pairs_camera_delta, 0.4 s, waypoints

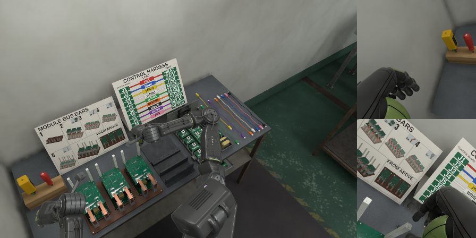R -202 113 1308, -9 59 80, -55 -70 46, 11, tips 15 29 124, 15 66 125, 7 43 74, -10 40 66, -21 39 59. L -423 347 927, -5 63 78, 99 13 -5, 65, tips 15 -6 124, 21 -87 125, 4 -87 125, -13 -87 122, -28 -90 109. Base. Camera 1339, 5 -63 -78

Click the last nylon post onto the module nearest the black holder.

R: position x=+7 y=+16 z=-1 rotation rx=+0.0 ry=+0.1 rz=-0.1 grip=+1 thumb thumb_x=+0 thumb_y=+0 thumb_z=+0 index index_x=+0 index_y=+0 index_z=+0 middle middle_x=+0 middle_y=+0 middle_z=+0 little little_x=+0 little_y=+0 little_z=-1 | L: grip=+1 thumb thumb_x=+0 thumb_y=+0 thumb_z=+0 middle middle_x=+0 middle_y=+0 middle_z=+0 ring ring_x=+0 ring_y=+0 ring_z=+0 little little_x=+1 little_y=+0 little_z=+0 | base forward=+0 left=+0 turn_left=+0.0
